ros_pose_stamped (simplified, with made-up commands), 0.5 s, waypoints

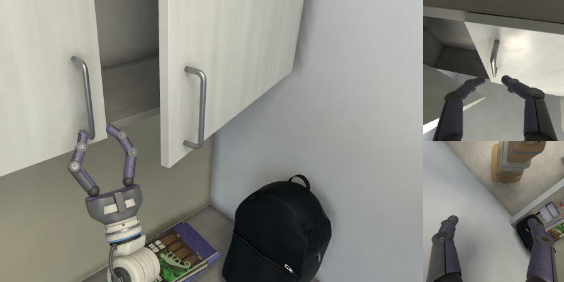R 348 -197 1361, 0 0 -100, 0 100 0, 126, tips 0 -74 146, 0 74 147. L 362 646 1525, 53 32 78, -52 85 1, 30, tips 0 23 146, 0 -24 147. Camera -207 466 1860, 86 -2 -51, 1 -100 5
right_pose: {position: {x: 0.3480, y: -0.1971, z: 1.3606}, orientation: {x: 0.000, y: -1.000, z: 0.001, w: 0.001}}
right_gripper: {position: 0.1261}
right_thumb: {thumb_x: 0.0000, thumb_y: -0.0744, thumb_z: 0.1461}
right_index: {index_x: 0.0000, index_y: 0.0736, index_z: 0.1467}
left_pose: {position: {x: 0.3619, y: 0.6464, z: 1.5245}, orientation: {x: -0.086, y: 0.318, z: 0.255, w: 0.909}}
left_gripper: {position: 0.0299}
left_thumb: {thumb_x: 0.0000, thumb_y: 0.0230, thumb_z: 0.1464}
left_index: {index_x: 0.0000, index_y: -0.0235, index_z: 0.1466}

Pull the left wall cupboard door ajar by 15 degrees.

right_pose: {position: {x: 0.3479, y: -0.1977, z: 1.3607}, orientation: {x: -0.001, y: -1.000, z: 0.000, w: 0.001}}
left_pose: {position: {x: 0.3962, y: 0.6679, z: 1.5329}, orientation: {x: -0.092, y: 0.326, z: 0.257, w: 0.905}}
left_gripper: {position: 0.0108}
left_thumb: {thumb_x: 0.0000, thumb_y: 0.0115, thumb_z: 0.1463}
left_index: {index_x: 0.0000, index_y: -0.0143, index_z: 0.1466}
